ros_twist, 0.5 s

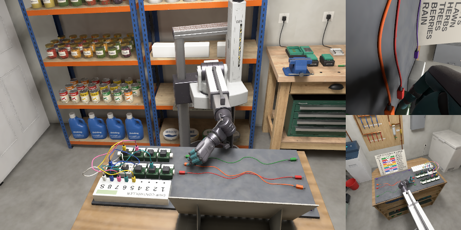R 697 -235 38, -24 -79 -57, 96 -29 0, 8, tips 15 29 122, 15 66 123, 7 36 87, -8 32 78, -18 32 70. Base. Camera 1678 -334 925, -84 4 -54, 9 99 -7

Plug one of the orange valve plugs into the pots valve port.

twist: {linear: {x: -0.003, y: -0.004, z: -0.024}, angular: {x: 0.02, y: -0.01, z: -0.02}}
gripper: {position: 0.008}
thumb: {thumb_x: 0.000, thumb_y: 0.000, thumb_z: 0.000}
index: {index_x: 0.000, index_y: 0.000, index_z: 0.000}
middle: {middle_x: 0.000, middle_y: 0.000, middle_z: 0.000}
ring: {ring_x: 0.000, ring_y: 0.000, ring_z: 0.000}
little: {little_x: 0.000, little_y: 0.000, little_z: 0.000}
cmd_vel: {linear: {x: 0.000, y: 0.000}, angular: {z: 0.000}}
